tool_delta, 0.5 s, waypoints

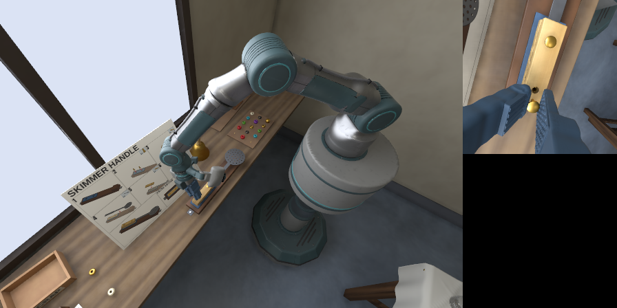R -96 786 367, 23 96 -15, 79 -28 -55, 12. Base. Camera 863, 4 81 59, 100 -5 0

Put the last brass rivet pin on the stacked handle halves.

R507500515501500500495
